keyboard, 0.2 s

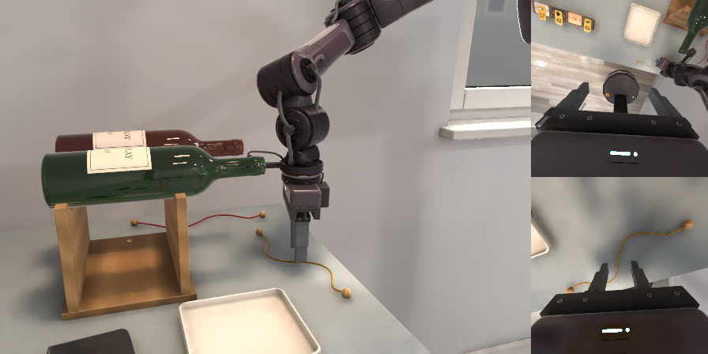R 59 330 689, 0 100 1, -7 -1 100, 40. L 157 -59 468, 0 100 0, -44 0 90, 110. Camera 358, 0 29 96, 100 -1 0

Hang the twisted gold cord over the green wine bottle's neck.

R> a1 f12
